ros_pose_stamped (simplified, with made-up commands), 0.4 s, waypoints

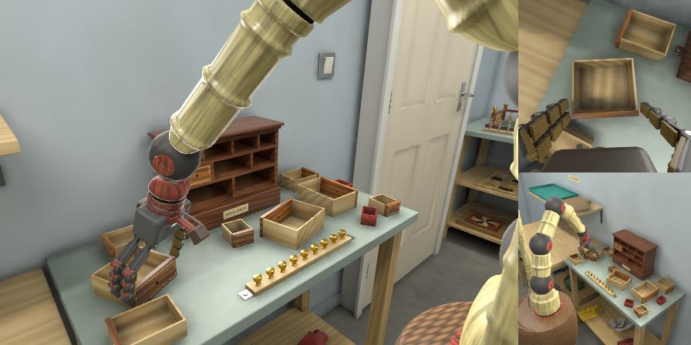R 455 453 36, 26 21 -94, 66 -75 1, 132. Base. Camera -142 471 462, 86 -36 -35, -39 -92 0
pose: {position: {x: 0.4555, y: 0.4533, z: 0.0360}, orientation: {x: -0.922, y: -0.347, z: -0.159, w: 0.056}}
gripper: {position: 0.1320}
base: {forward: 0.0000, left: 0.0000, turn_left: 0.000}

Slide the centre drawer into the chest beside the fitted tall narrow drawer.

pose: {position: {x: 0.4555, y: 0.4542, z: 0.0303}, orientation: {x: -0.922, y: -0.347, z: -0.161, w: 0.057}}
gripper: {position: 0.1070}
